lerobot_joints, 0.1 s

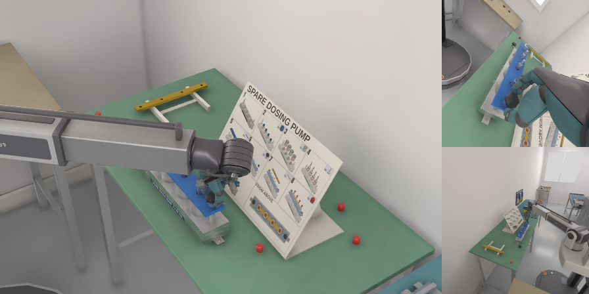R joints 40 90 272 31 -111 -122, 619 -372 142, 1 -1 -100, 5 100 -1, 42, tips 16 19 121, 23 76 123, 7 76 123, -8 31 78, -18 33 70. Torso joints 695. Base. Camera 86 -1389 1220, 38 68 -63, 87 -49 -1
{"j1.pos": 39.8, "j2.pos": 89.9, "j3.pos": 271.9, "j4.pos": 30.8, "j5.pos": -110.7, "j6.pos": -121.6, "grip.pos": 45, "thumb_x.pos": 15.5, "thumb_y.pos": 18.8, "thumb_z.pos": 121.4, "index_x.pos": 23.3, "index_y.pos": 75.6, "index_z.pos": 122.8, "middle_x.pos": 6.8, "middle_y.pos": 75.8, "middle_z.pos": 122.7, "ring_x.pos": -8.3, "ring_y.pos": 31.5, "ring_z.pos": 78.2, "little_x.pos": -18.3, "little_y.pos": 32.5, "little_z.pos": 70.3, "t1.pos": 694.5, "forward.pos": 0.0, "left.pos": 0.0, "turn_left.pos": 0.0}

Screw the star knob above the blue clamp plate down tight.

{"j1.pos": 39.9, "j2.pos": 89.8, "j3.pos": 272.3, "j4.pos": 31.0, "j5.pos": -110.8, "j6.pos": -120.9, "grip.pos": 44, "thumb_x.pos": 14.5, "thumb_y.pos": 19.8, "thumb_z.pos": 121.4, "index_x.pos": 23.3, "index_y.pos": 75.5, "index_z.pos": 122.8, "middle_x.pos": 5.8, "middle_y.pos": 74.8, "middle_z.pos": 122.7, "ring_x.pos": -8.3, "ring_y.pos": 30.8, "ring_z.pos": 77.2, "little_x.pos": -18.1, "little_y.pos": 32.6, "little_z.pos": 70.7, "t1.pos": 694.5, "forward.pos": 0.2, "left.pos": 0.0, "turn_left.pos": 0.0}
